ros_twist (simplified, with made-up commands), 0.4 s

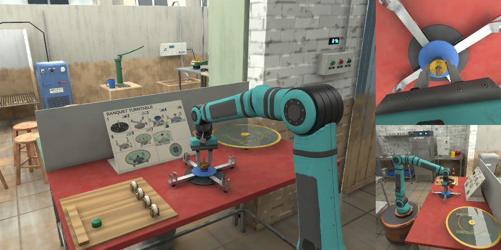R 683 112 62, -1 0 -100, 17 99 0, 39. Camera -443 540 626, 91 -29 -30, -31 -95 -3

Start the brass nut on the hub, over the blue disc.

twist: {linear: {x: 0.001, y: 0.000, z: 0.000}, angular: {x: 0.00, y: 0.00, z: -2.08}}
gripper: {position: 0.033}
